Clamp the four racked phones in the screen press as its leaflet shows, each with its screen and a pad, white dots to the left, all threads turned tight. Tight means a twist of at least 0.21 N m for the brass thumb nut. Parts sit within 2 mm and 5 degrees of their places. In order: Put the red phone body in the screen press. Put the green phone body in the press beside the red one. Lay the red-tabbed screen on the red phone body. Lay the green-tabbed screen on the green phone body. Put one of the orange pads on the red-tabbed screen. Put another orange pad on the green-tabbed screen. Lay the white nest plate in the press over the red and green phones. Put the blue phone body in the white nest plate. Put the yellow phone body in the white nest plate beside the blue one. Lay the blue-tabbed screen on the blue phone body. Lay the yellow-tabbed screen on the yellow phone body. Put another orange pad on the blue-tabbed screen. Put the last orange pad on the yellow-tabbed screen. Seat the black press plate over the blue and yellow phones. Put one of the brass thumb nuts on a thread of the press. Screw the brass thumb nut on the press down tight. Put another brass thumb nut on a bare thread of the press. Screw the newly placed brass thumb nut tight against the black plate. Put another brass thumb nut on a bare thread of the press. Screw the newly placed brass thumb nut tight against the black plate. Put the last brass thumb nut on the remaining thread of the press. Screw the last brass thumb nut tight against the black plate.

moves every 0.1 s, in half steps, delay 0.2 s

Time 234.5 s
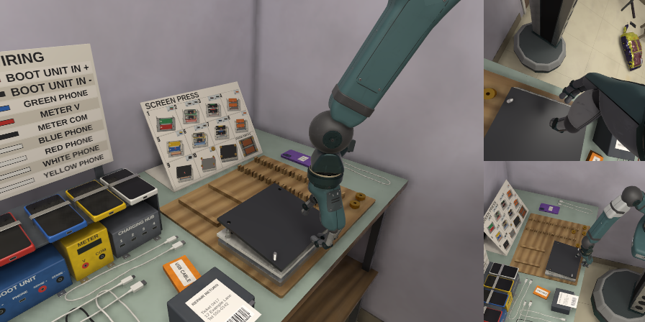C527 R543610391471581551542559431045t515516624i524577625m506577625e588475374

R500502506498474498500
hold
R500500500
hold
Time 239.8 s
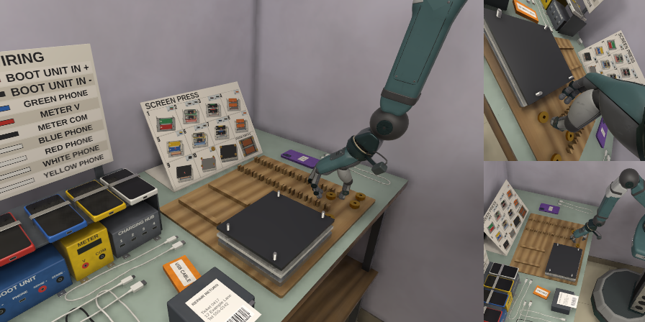C527 R562613425511599509410506544040t515519624i524574625m506575625e600473399

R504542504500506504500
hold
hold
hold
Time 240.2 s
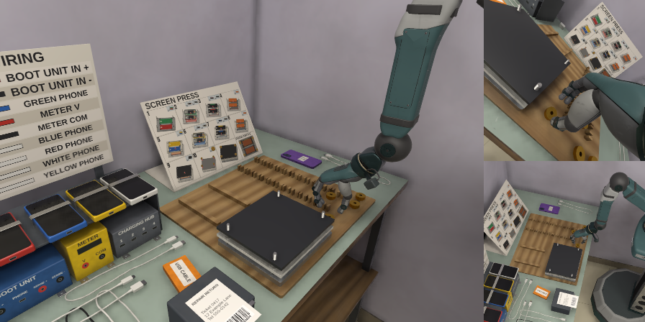C527 R564625428501600502421500561040t515519624i524574625m506575625e595484407

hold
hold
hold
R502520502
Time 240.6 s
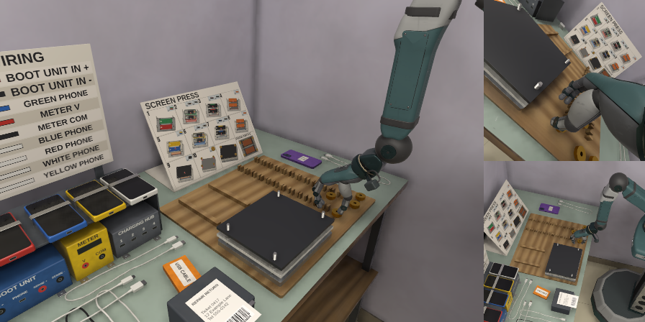C527 R564625428501600502421499561040t515519624i524574625m506575625e595484407

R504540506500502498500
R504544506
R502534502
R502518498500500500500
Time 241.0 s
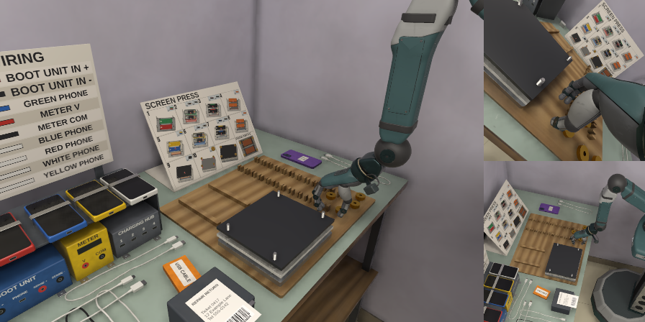C527 R565629428502600502421500561040t515519624i524574625m506575625e593488409

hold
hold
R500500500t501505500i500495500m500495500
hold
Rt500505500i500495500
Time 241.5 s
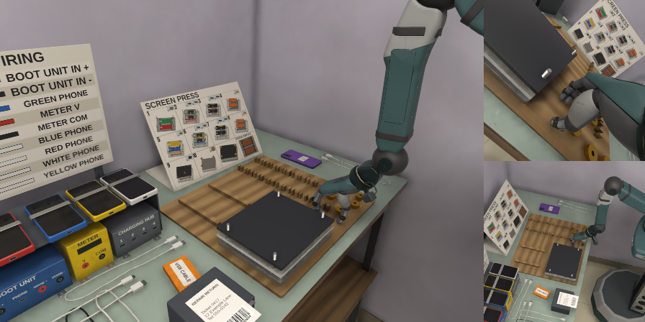C527 R565633429502600502421500562040t515519624i524574625m506575625e591492411

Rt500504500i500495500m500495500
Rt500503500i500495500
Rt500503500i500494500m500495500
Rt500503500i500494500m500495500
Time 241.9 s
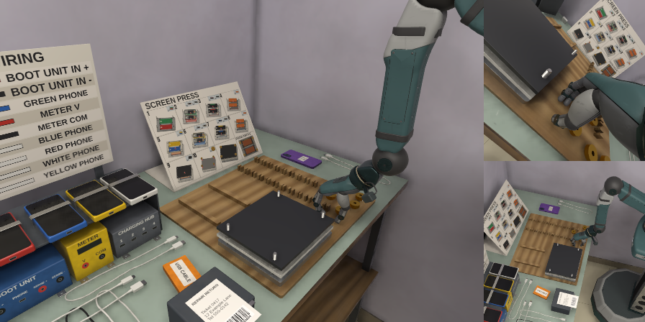C527 R565633429502600502421500561028t515525624i524568626m506569625e591492411

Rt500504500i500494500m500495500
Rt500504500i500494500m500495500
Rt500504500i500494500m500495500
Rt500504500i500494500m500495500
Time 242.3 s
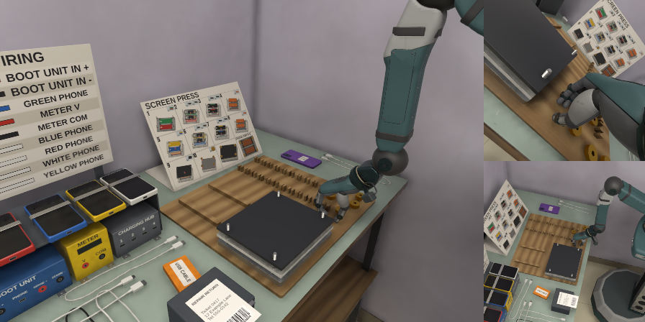C527 R565633429502600502421500562018t515528624i524560626m506562625e591492411

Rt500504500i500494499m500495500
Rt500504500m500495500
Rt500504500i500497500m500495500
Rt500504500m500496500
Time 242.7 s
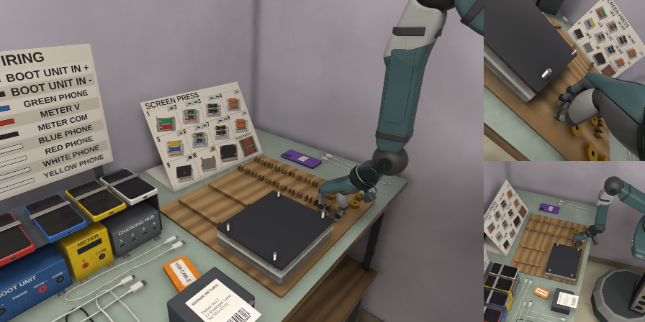C527 R565633429502600502421500562006t515533624i524553626m506556625e591492411

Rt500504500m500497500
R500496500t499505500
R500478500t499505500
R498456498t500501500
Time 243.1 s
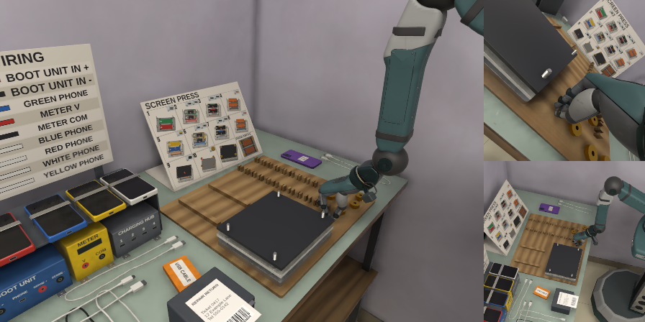C527 R565633429502600502421500562000t516538624i524550626m506551625e591492411

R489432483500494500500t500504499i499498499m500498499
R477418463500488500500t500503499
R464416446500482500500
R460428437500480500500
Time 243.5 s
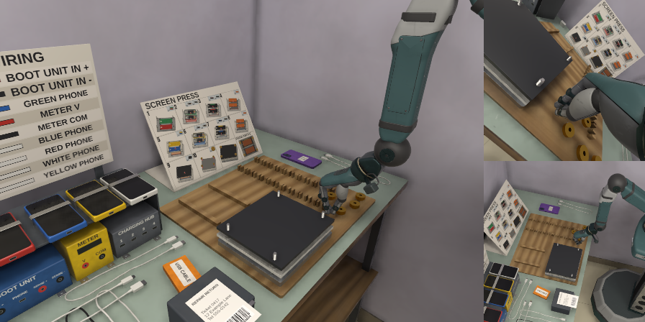C527 R564625427501600502420500560000t515540625i524550626m506551626e595484407

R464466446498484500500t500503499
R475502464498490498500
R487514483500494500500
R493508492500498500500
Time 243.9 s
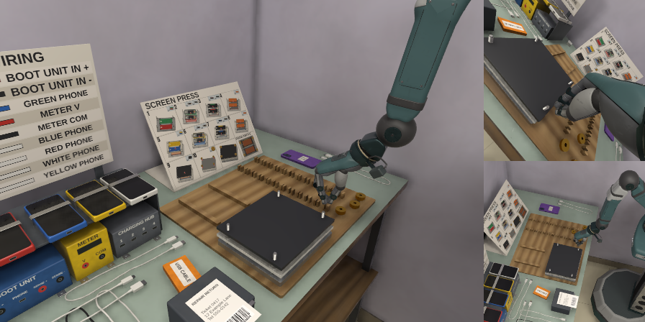C527 R557611416501600503413500550000t515541624i523550625m507550625e598472395

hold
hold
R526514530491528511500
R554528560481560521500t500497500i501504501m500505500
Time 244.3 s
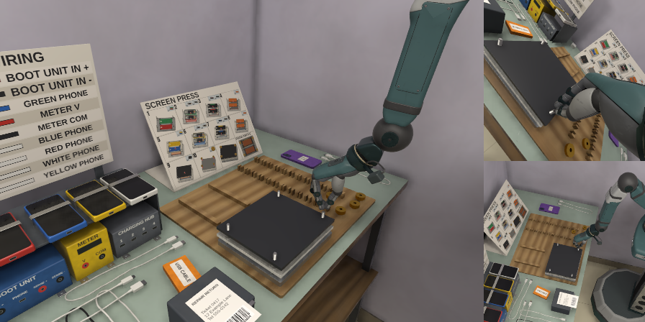C527 R555613414502600502412500548000t515541624i524550625m507550625e596474394

R578540585474582530500t500487500i502515501m501514500
R585544592474588534500t500481501i501519501m500518501
R580540583478580532500t500482500i500519499m500519500
R565530566484562527500i499512499m499512500
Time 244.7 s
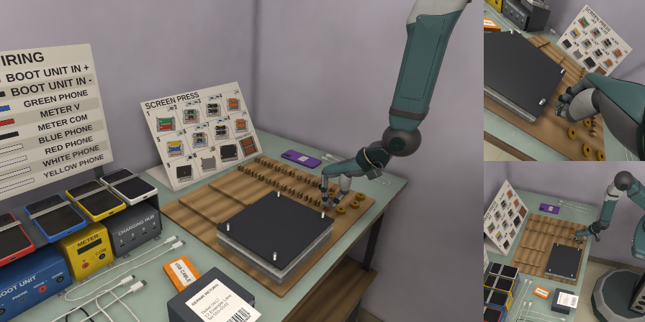C527 R564618424488599492434498575003t515537624i524555626m507556625e597479404

R541518539493536517500
hold
R506502506500502500500
hold
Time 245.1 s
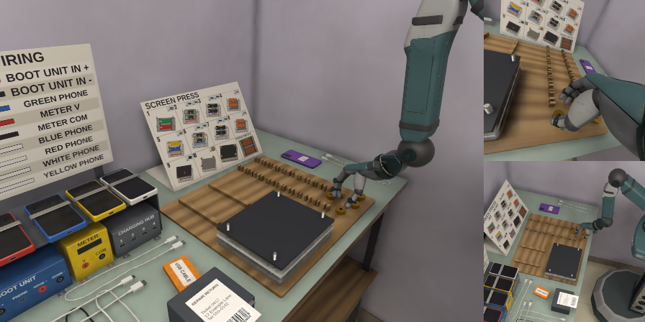C527 R575624437465593490473500596039t515520624i524574625m506574625e601488418

hold
hold
hold
R498518502503490492500
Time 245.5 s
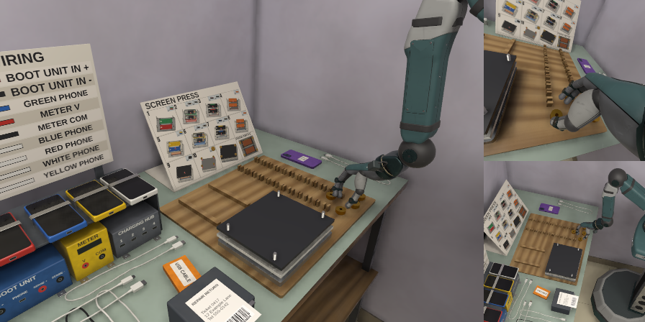C527 R576624437465593491474500597040t515519624i524574625m506574625e602488418

R498536504505482484500
R498542504505484486500
R500536502
R500520500
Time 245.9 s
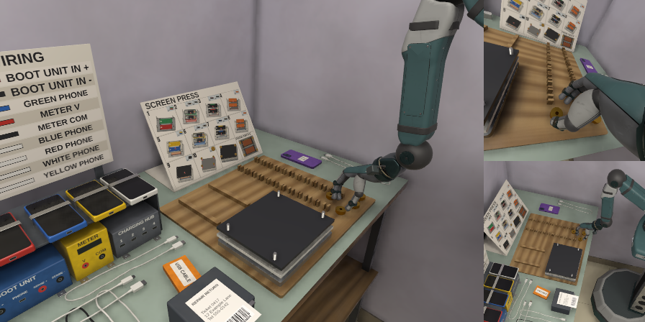C527 R576628438471595491468500595040t515519624i524574625m506574625e601491419

hold
R500500500
hold
Rt500506500i500495500m500495500
hold
Ri500495500m500495500
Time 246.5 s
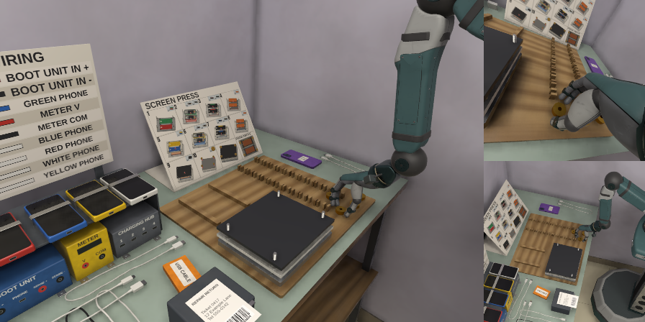C527 R576633438474596491465500594040t515519624i524574625m506574625e599495421

Rt500504500i500494500m500495500
Rt500499500i500495500m500495500
Rt500499500i500494500m500495500
Ri500499500m500494500
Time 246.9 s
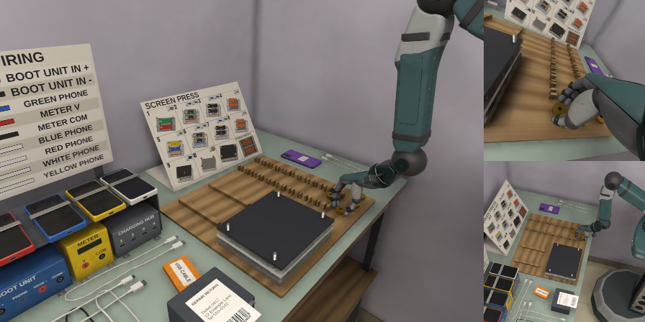C527 R576633438474596491465500594028t515525624i524568626m506568626e599495421

Rm500494500
Rt500502500i500498500m500499500
Rt501507499i499496499m500499499
R500496500t501510498i499495499m500498498
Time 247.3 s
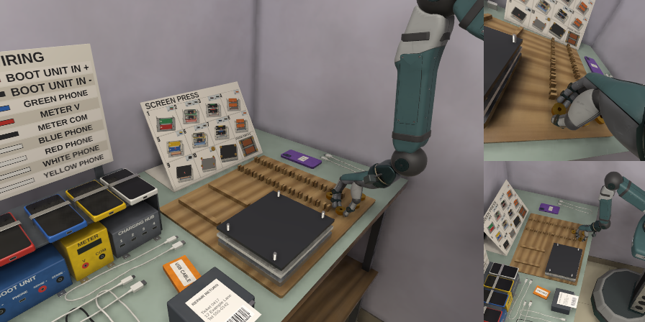C527 R576633438474596491465500594025t515523625i524565626m506562626e599495421

R498474498500498500500m500497498
R493448492500496500500t501510498i499495499m500496498
R472432468500488500500
R446430438500478500500i499494498
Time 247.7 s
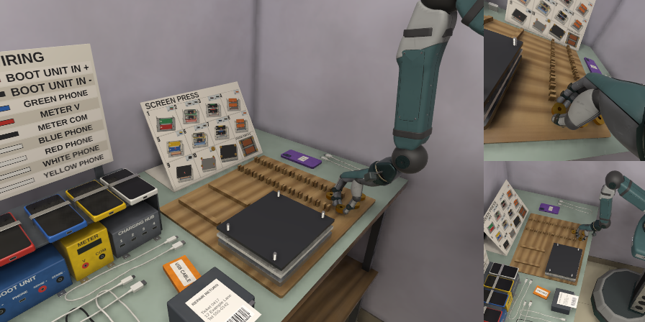C527 R575629438474596491465500593023t515525624i524564626m506563625e600493420

R426436417500470500500t501511498i499493498m500495498
R422448411500468500500t501512497
R433468422500472500500t501513497i499493498m500494498
R450484439498480500500
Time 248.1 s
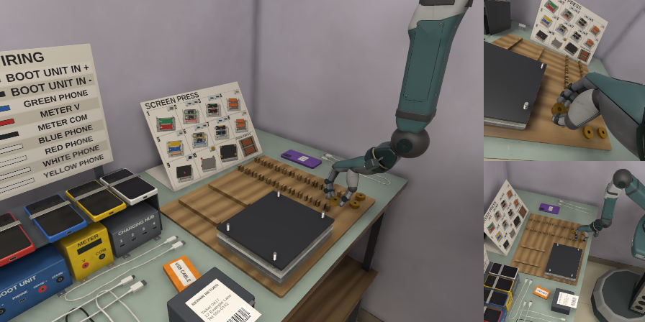C527 R564616425476596487450499586022t515525624i524563626m506562625e599480407

R469494464498490500500
hold
hold
R498500498
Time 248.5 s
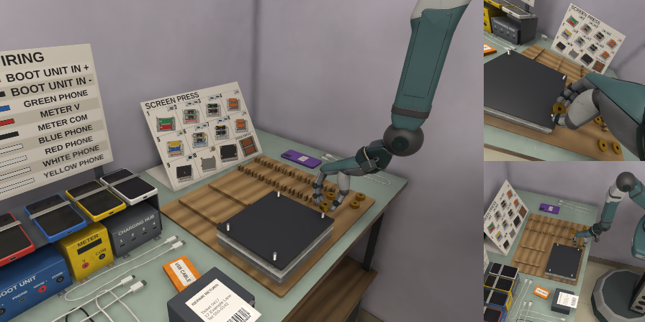C527 R556613415478596484440500580022t515526624i524563626m507562625e597475397

hold
hold
hold
R500500498
hold
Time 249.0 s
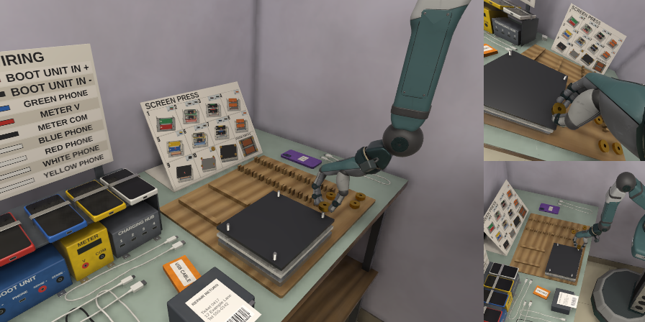C527 R556613415478596483440500580022t515526624i524563626m507562625e596475397

hold
R500500500500500500500
hold
R498502502
R498504506
R500508506
R500510504
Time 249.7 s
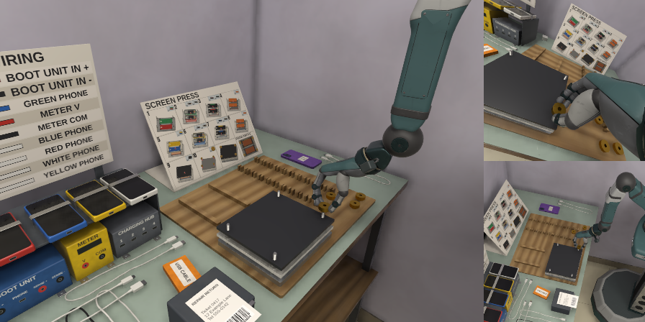C527 R556613414478596483440500580022t515526624i524563626m507562625e596476397

R500510500
R500510500
R502514500500500500500
R502520500500502500500
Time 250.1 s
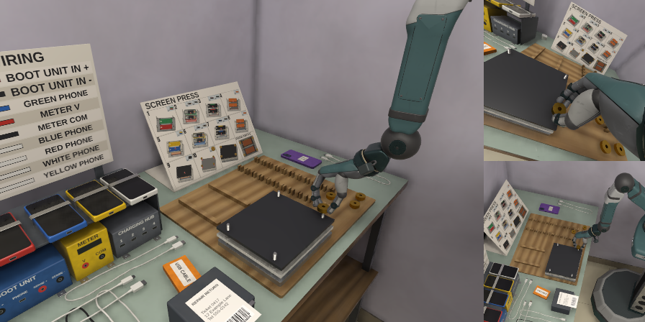C527 R555615415478596484440500580022t515526624i524563626m507562625e595477398

R504520500496508504500
R506516500493516511500
R506512500491516513500
hold
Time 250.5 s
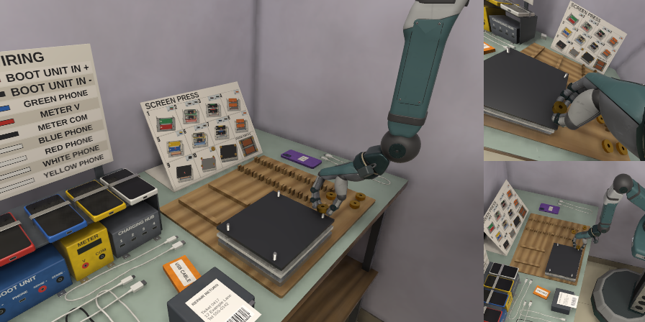C527 R555616415476596483441499581022t515526624i524564626m507562625e593479399

R500500500498504502500
R500500500
R500500500500500500500t502512497m499496498
Rt501506499i499496499m500498499
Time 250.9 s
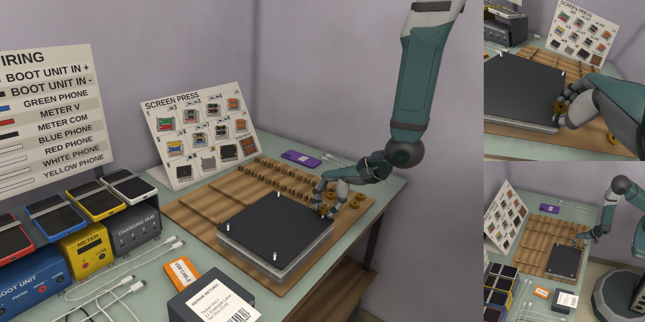C527 R556618415470593482448500585022t514526624i524564626m507561625e592482400

Rt501500500i500499500m501500500
Rt500498500i500502500m501502500
Rt500496500i500504500m500504500
Rt500492500i500511500m500512500
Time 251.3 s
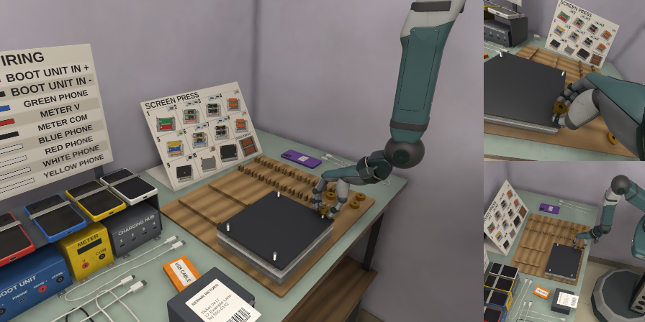C527 R556618415470593482448500585023t514525624i524564626m507562625e592482400

Rt501493500
Rt501498500i500506499m500507500
Ri500501499
hold
